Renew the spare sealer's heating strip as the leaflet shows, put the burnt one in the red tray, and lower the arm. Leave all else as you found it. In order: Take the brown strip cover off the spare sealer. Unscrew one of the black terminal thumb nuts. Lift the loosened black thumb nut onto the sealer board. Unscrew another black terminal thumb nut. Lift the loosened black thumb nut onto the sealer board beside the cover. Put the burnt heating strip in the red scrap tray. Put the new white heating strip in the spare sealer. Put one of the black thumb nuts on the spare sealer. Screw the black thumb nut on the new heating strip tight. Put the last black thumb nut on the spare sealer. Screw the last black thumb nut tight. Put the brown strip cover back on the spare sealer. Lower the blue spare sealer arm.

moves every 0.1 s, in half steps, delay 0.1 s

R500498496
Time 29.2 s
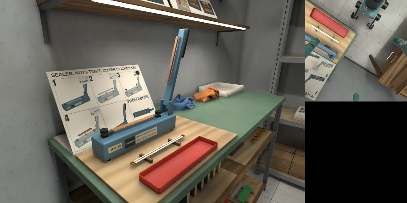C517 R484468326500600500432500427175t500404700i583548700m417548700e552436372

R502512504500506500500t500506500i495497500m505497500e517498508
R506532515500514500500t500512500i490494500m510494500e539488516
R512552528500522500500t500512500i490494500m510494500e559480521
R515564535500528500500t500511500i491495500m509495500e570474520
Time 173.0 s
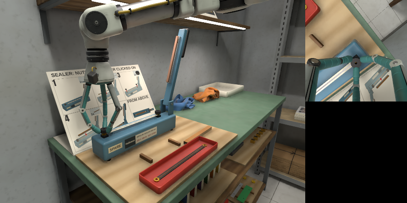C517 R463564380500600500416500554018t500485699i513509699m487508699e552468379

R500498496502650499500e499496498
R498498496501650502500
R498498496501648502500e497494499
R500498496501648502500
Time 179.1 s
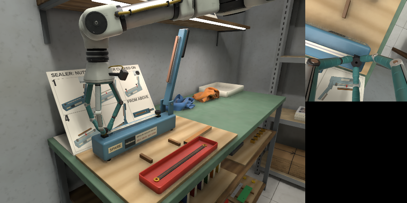C517 R463564380500600500407500463017t500485699i514508699m487507699e553469379

R499496494501650502500
R499496494500648500500e499494498
R499496494500648500500
R498496494500648500500
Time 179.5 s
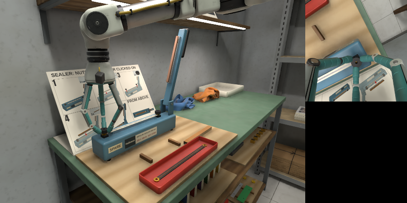C517 R463564380500600500407500537017t500485699i514508699m487507699e553469379

R498496494500648500500e497492497
R498496494501648502500
R498496496501650502500
R498496496501650502500e500494500
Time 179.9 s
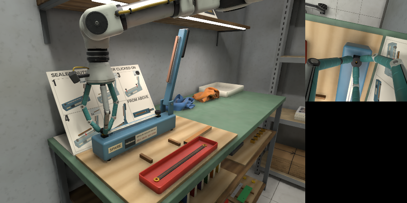C517 R463565380500600500468500595017t500485699i514508699m487507699e552467379

R497496497500650500500
R497494497500648500500
R497494497500648500500e497490497
R498494496503640501500
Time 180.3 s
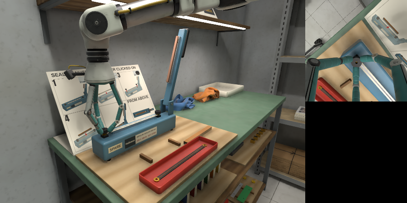C517 R463565380500600500552500585017t500485699i514508699m487507699e552466378

R499496498503600501500
R499496498500554500500
R499496498500520500500t500509497i488492495m513494495
Rt500507498i490493496m511495496
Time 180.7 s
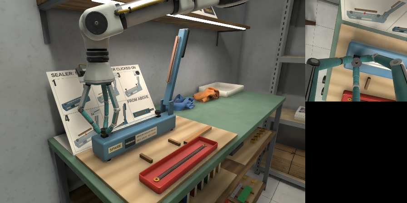C517 R463565380500600500588500547017t500485699i514508699m487507699e551465378

Rt500509498i489492496m513494496
Rt500510497i487492495m514493495
R499496498500498500500t500505499i493496498m507496498
R499496498500494500500t500500499i499500500m500499500
R499496498500466500500t500499500i501500500m499500500
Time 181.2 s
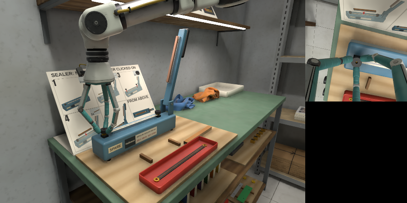C517 R463564380500600500589500546018t500485699i514508699m487508700e551465378

R499496498500422500500t500498500i502500500m499501500e503508501
R501498497500384500500t500498500i502500499m499501499
R501498497500362500500t500497500i503501500m499502499e503506501
R501498497500356500500
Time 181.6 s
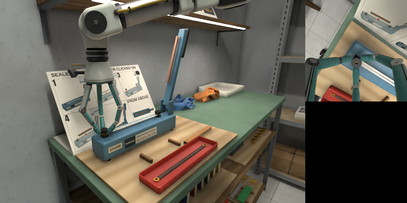C517 R463564380500600500559500581023t500483699i516509699m484509700e552466378

R501498497500352500500t500498500i501501500m498502500
R501498497500352500500t500498500m498501500e498512501
R501498497500352500500
R501498497500352500500
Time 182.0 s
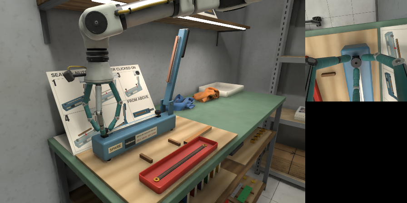C517 R463564380500600500477500597028t500480699i518510699m482511699e552467379

R501498497500352500500e503508501
R501498497500352500500
R501498497500352500500i501501500
R500498496500352500500e496510500
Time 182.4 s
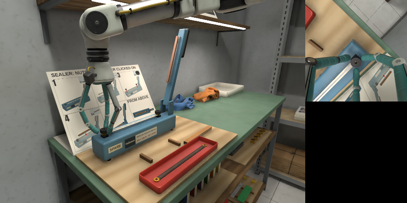C517 R463564380500600500411500546029t500479699i518510699m482511699e553468379

R501498497500352500500
R499498498500352500500e497504499
R501498497502352499500
R500498496502352499500e497506499
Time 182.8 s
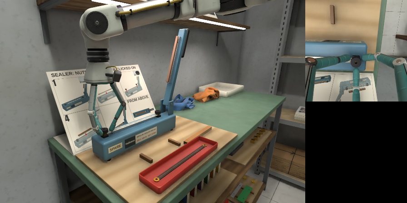C517 R463565380500600500407500462030t500479699i519511699m482511699e553469379

R500496496500352500500
R498498496500352500500e497506499
R499498498500352500500
R501498497500352500500e497502499
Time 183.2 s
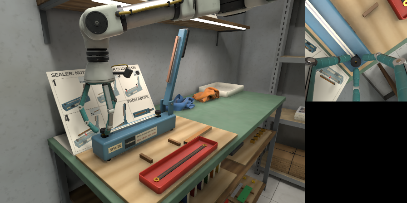C517 R463564380500600500468500405030t500479699i519511699m482511699e553470379

R501498497500352500500
R501498497500352500500
R501498497500352500500e500506500
R501498497500378500500
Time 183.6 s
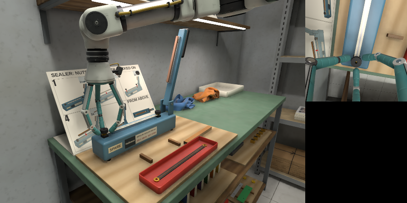C517 R463565380500600499552500414030t500479699i519511699m482511699e553471379

R501496497500422500500
hold
hold
hold
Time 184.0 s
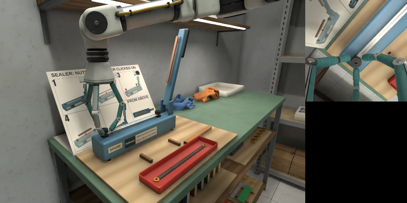C517 R463564380500600499584499445030t500479699i519511699m482511699e553471379

R498498496
Rt500502500i498499500m502499500
R498498496503502501500t500504500i497498500m504498500
R501498497503504501500i497498500
R501498497500508500500t500504500i497498500m504497500
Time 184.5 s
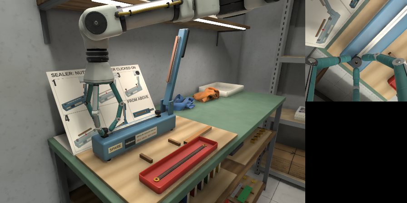C517 R463565380500600500584500445024t500482699i517510699m484510699e553471379

R501498497500516500500t500504500i497498500m504497500
R501498497500554500500t500500501i496498500
R501498497500596500500t500501499i497499499m503498499e497498499
R501498497500628500500t500506498i491496497m508494497
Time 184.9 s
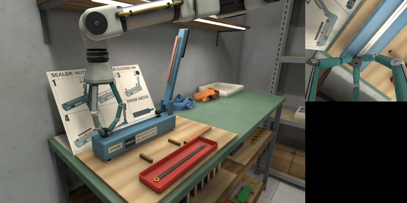C517 R463565380500600500577500436021t500484700i516508700m486509700e553471379

R498498496500642500500t500512496i486494495m513491494e499494498
R498498496500648500500t500512496i484493494m515489493
R500496496500648500500m514489494
R501496497502648499500i484494494m513489494e499494498
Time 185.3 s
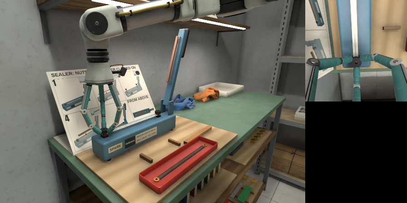C517 R463565380500600500509500400018t500485699i515507699m488509699e553470379

R501496497502648499500
R498496496502648499500i485494495
R498496496500648500500e499498498
R499496498501648502500
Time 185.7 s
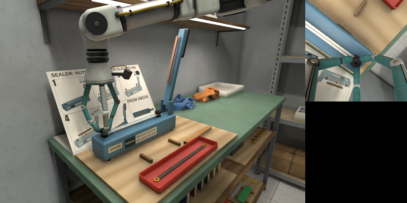C517 R463565380500600500430500428018t500485699i514507699m488508699e553470379

R501496497501648502500e500492500
R501496497500648500500
R501496497500650500500i485495495m513488494
R499496498500650500500e495498498
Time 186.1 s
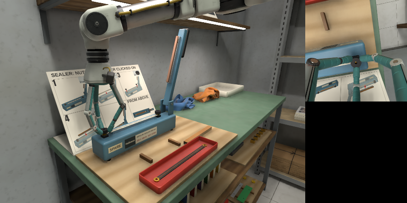C517 R463565380500600500400500506018t500485699i514507699m487508699e553469379

R501496497500648500500
R501496497500648500500e495492498
R501496497500648500500
R500496496502648499500
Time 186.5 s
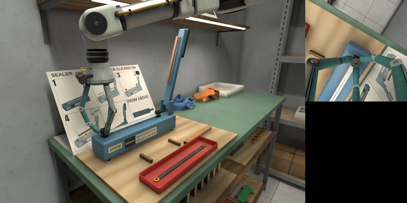C517 R463565380500600500440501580018t500485699i513508699m487508699e552468379

R500496496503648501500e497496499
R500496496503648501500
R500496496501648502500e495488498
R501496497500648500500
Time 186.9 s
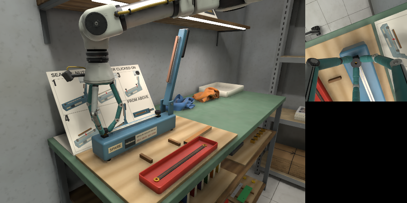C517 R463565380500600500522500598018t500485699i513508699m487508699e552467379

R501494497500640500500i486493495
R500496496500600500500
R500496496500556500500
hold
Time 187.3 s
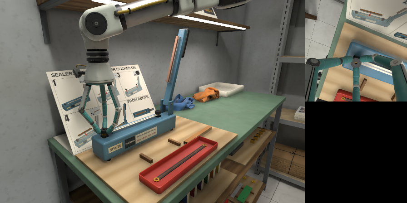C517 R463565380500600500587500550018t500485699i514508699m487508699e552466378

hold
hold
hold
R500496496502494499500t500505498i493497497m507494497
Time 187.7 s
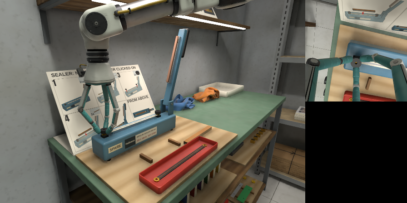C517 R463565380500600500589500545018t500485699i514508699m487508699e552466378

R500496496500482500500t500501500i500500501m500500501
R500496496500444500500t500499500i501500500m499500500e497500499
R501496497500400500500t500498500i501501500m499501500
R501496497500370500500t500498500i501500499m499501499
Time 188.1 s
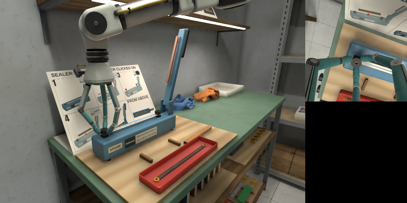C517 R463565380500600500574500568022t500483699i515509699m485508700e551465378

R501496497500356500500t500497500i502501500m498502500e505510502
R501498497500352500500t500498500i502501500
R499498498500350500500m498501500e500508500
R501498497500350500500t500499500
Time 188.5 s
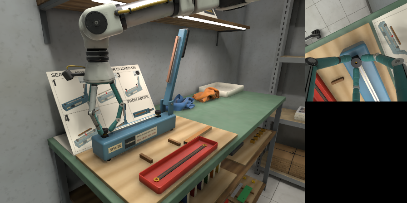C517 R463564380500600500509500600026t500481699i517510699m483510700e552467379

R499498498500350500500t500498501e503510501
R501498497500350500500i501501500
R501498497500350500500e503508501
R501498497500350500500
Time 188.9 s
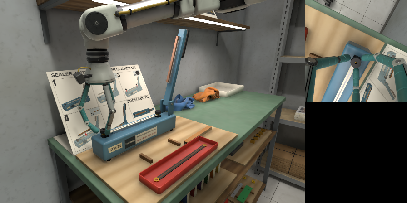C517 R463565380500600500429500571029t500479700i518510699m482511699e552468379

R501498497500350500500e496506500
R501498497499350498500
R501496497500350500500
R500496496500350500500e500506500
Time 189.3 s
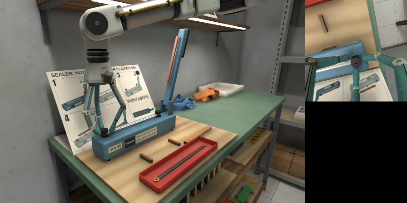C517 R463565380500600500402500480029t500479700i518511699m482511699e553469379

R501496497500350500500
R498496496502350499500e499502498
R498498496502350499500
R498498496500350500500e497506499
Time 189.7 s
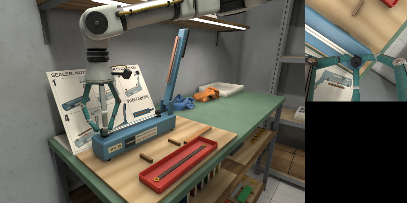C517 R463564380500600500443500418029t500479700i518511699m482511699e553470379

R501498497500350500500
R501498497500350500500e500504500
R501498497500350500500
R501498497500350500500
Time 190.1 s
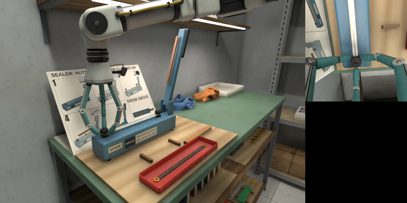C517 R463565380500600500527500404029t500479700i518511699m482511699e553471379

R501498497500350500500e500504500
R501498497500350500500
R499496498500358500500
R500496496500398500500
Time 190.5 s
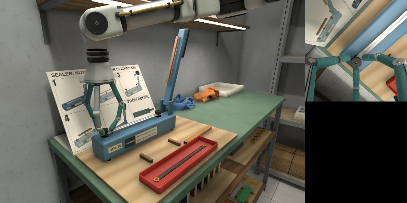C517 R463565380500600500591500459029t500479700i518511699m482511699e553471379

hold
hold
hold
hold
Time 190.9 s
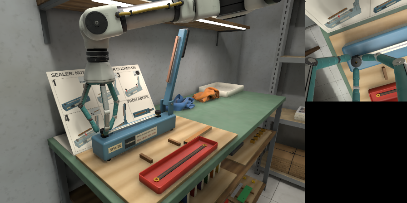C517 R463564380500600500600500492029t500479700i518511699m482511699e553472379

hold
Rt500506500i497498500m504498500
R499498498500504500500
R499498498500506500500t500506499i497498500m504497500
R501498497500516500500t500501499i497498500m504497500e497496499
R501498497502554499500i497498501m500499500
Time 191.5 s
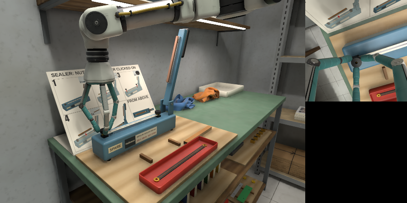C517 R463565380500600500599500489021t500484700i515509699m486509700e553472379

R501498497502596499500t500501500i499500500m501499500
R500498496500628500500t500507498i494498498m507496497e497496499
R500498496501642502500t500510497i489495495m512492495
R501496497501646502500i489493496
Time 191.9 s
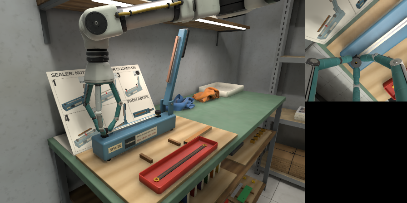C517 R463565380500600500579500439019t500484699i515508699m487509699e553471379

R501496497502648499500t500510497i488493495m511490495e495498498
R499496498500648500500t500511497i487492495m513489495
R498496496500648500500t500512496i486492495m514489494e495498498
R501496497500648500500
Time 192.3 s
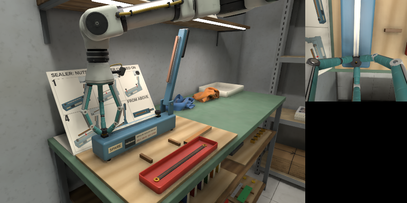C517 R463565380500600500506500400018t500485699i514507699m488509699e553471379

R501496497500648500500m512489495e497496499
R501496497500648500500
R501496497500650500500e495492498
R500496496500650500500
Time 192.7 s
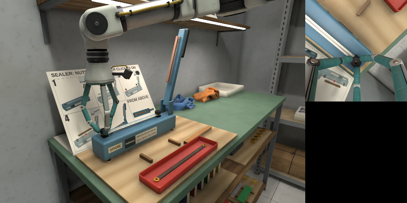C517 R463565380500600500428500431018t500485699i514507699m488509699e553470379

R500496496500648500500
R500496496500648500500e497498499
R500496496500648500500
R500496496500648500500i488492495m513488494
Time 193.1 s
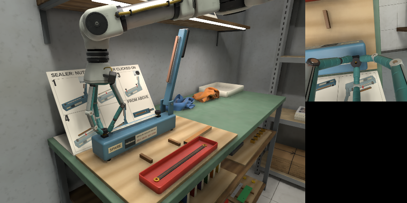C517 R463565380500600500400500500018t500485699i513507699m488509699e553469379

R500496496500648500500e495494498
R500496496500648500500
R500496496502646499500
R500496496502632499500e497494497
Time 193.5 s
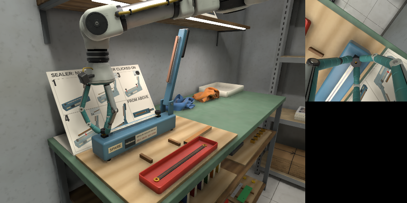C517 R463565380500600500443500582018t500485699i514507699m488509699e552468379

R498496496500618500500
R498496496501606502500m511486494
R498496496501602502500
R498496496501600502500e500496500
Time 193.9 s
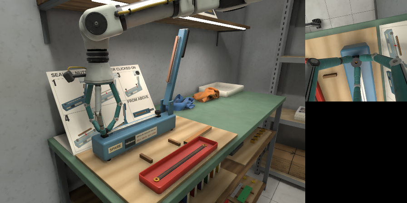C517 R463565380500600500509500600018t500485699i515506699m489510699e552467379

R497496497500594500500t500513496i485495495m510484495
R497494499500566500500i483496495m510487495
R496494500500536500500
Ri482498495m509486495
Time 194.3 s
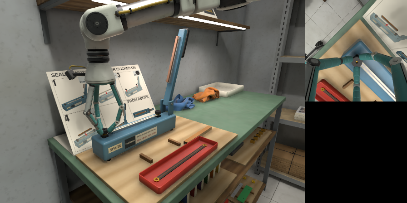C517 R463565379500600499551500586017t500486699i517504699m489508699e552466378

hold
hold
Ri483499495m511484494
hold
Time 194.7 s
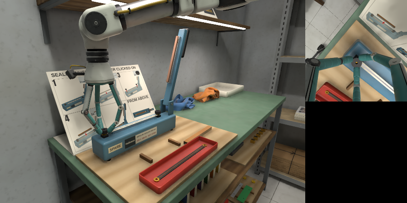C517 R463565380500600499556500583017t500486699i515504699m487509699e552466378

Rt500509497i488499496m509489495
Rt500503499i496500499m503496499
R504494498503498501500t500499500i501500500m500501500
R513478501502492499500t500499500i501501500m499500500
R530462505500486500500t500498500i502501500m499500500
R566456511500472500500i502502500m498501500
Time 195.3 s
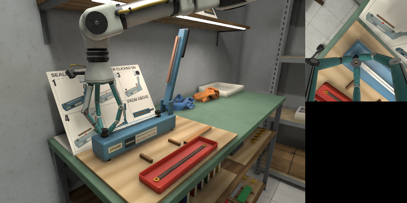C517 R463564380500600500555500584021t500483699i516505699m486510700e552466379

R601464518500456500500t500495500i505504500m494503500e596472537
R624472525500446500500t500490500i508507500m490505500
R634482530499440498500t500491500i506507500
R634496534499440498500t500494500m495502500
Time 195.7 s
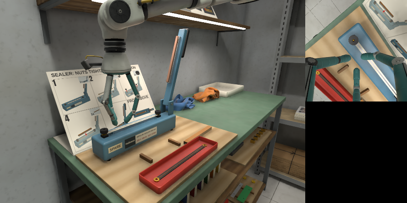C517 R477558383500600501536500593033t500478699i521509699m481512700e567461385

R630510540499438498500e622508522
R625528544499440498500e619512514
R622538546499440498500
R620548547499440498500
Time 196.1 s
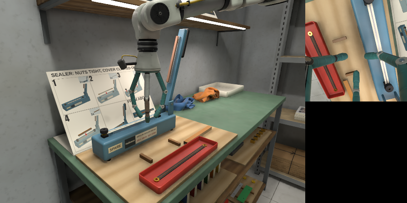C517 R499559391499600500501500600043t500472699i524514699m476515700e589461389

R619550549499440498500
R620550551500440500500
R620550551500440500500e597524489
R620548551502440499500e591520485
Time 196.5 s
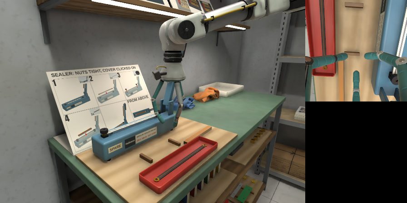C517 R520567399500600500466500594043t500472699i524514699m476515700e607466389

R614546549502442499500e586514483
R600540542502450499500
R581532533500460500500
R549518518499474498500
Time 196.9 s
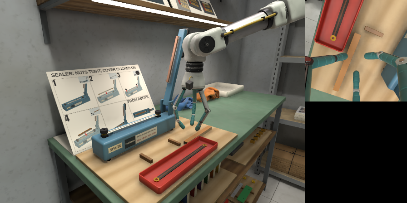C517 R539576409500600500437500578043t500472699i524514699m476515700e622469386

R525508507
hold
hold
hold
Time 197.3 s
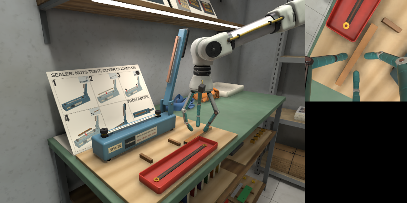C517 R545578411500600500429500570043t500472699i524514699m476515700e626470385

R501510497e494494501
R501520497e488496503
R501526497
R500526496501502502500
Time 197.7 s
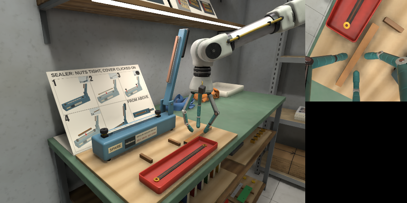C517 R546580411500600500429501570043t500472699i524514699m476515700e625469386

R500518496
hold
hold
hold
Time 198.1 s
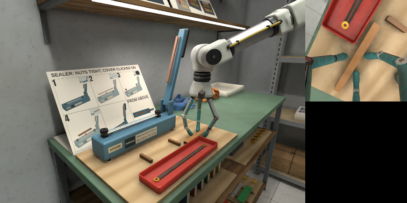C517 R546584411500600500429500571043t500472699i524514699m476515700e625470386

Rt500503501i495498500m505497500
hold
Rt500503501i496498500
Rt500503501
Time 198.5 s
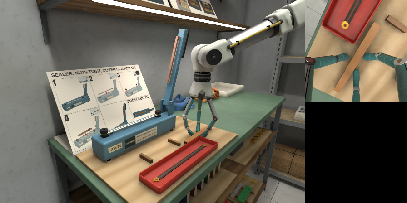C517 R546584411500600500429500571035t500475700i520512699m480512700e625470386

Rt500503501
Rt500504501
Rt500505500
Rt500506499
